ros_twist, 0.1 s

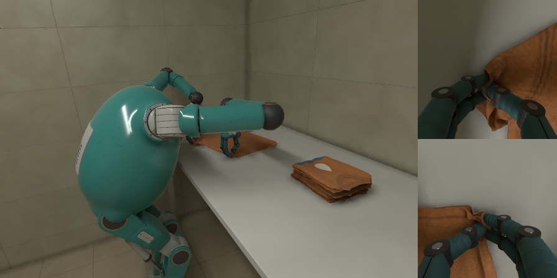R 397 -47 18, 1 -1 -100, -99 -14 -1, 0, tips 0 -9 145, 12 2 147, -12 3 147. L 303 222 19, -19 -2 -98, 97 13 -19, 0, tips 0 5 146, 12 -6 148, -12 -6 147. Base. Camera -102 -993 490, 36 87 -34, 91 -40 -5

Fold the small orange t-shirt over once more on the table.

right_twist: {linear: {x: 0.006, y: 0.003, z: 0.012}, angular: {x: 0.02, y: 0.08, z: 0.00}}
right_gripper: {position: 0.000}
right_thumb: {thumb_x: 0.000, thumb_y: 0.000, thumb_z: 0.000}
right_index: {index_x: 0.000, index_y: 0.000, index_z: 0.000}
right_middle: {middle_x: 0.000, middle_y: 0.000, middle_z: 0.000}
left_twist: {linear: {x: 0.003, y: 0.000, z: 0.021}, angular: {x: 0.00, y: 0.00, z: 0.00}}
left_gripper: {position: 0.000}
left_thumb: {thumb_x: 0.000, thumb_y: 0.000, thumb_z: 0.000}
left_index: {index_x: 0.000, index_y: 0.000, index_z: 0.000}
left_middle: {middle_x: 0.000, middle_y: 0.000, middle_z: 0.000}
cmd_vel: {linear: {x: 0.000, y: 0.000}, angular: {z: 0.00}}
